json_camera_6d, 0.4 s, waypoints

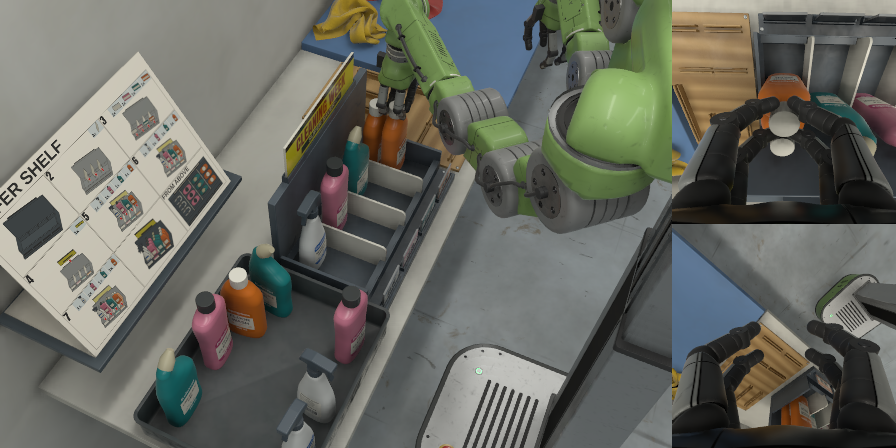R 472 -390 1688, 0 61 79, 33 75 -58, 50, tips 18 -33 146, 18 33 147, -18 33 147, -18 -33 146. L 129 -247 1591, 0 61 79, -44 71 -55, 7, tips 20 10 146, 18 -13 146, -18 -9 145, -18 10 145. Base. Camera 1311, 0 -61 -79
{"right": {"position": [0.472, -0.390, 1.688], "rotation": [0.944, -0.263, 0.200, 0.330, 0.748, -0.576], "gripper": 0.050, "thumb": [0.018, -0.033, 0.146], "index": [0.018, 0.033, 0.147], "middle": [-0.018, 0.033, 0.147], "ring": [-0.018, -0.033, 0.146]}, "left": {"position": [0.129, -0.247, 1.591], "rotation": [0.899, 0.347, -0.266, -0.437, 0.713, -0.549], "gripper": 0.007, "thumb": [0.020, 0.010, 0.146], "index": [0.018, -0.013, 0.146], "middle": [-0.018, -0.009, 0.145], "ring": [-0.018, 0.010, 0.145]}, "base": [0.000, 0.000, 0.000]}

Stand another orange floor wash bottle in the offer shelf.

{"right": {"position": [0.473, -0.390, 1.688], "rotation": [0.944, -0.263, 0.200, 0.330, 0.747, -0.577], "gripper": 0.050, "thumb": [0.019, -0.033, 0.146], "index": [0.018, 0.033, 0.147], "middle": [-0.018, 0.033, 0.146], "ring": [-0.018, -0.033, 0.146]}, "left": {"position": [0.128, -0.238, 1.603], "rotation": [0.899, 0.349, -0.264, -0.437, 0.715, -0.545], "gripper": 0.000, "thumb": [0.018, -0.002, 0.140], "index": [0.018, 0.005, 0.138], "middle": [-0.018, 0.006, 0.138], "ring": [-0.018, -0.005, 0.138]}, "base": [0.000, 0.000, 0.000]}
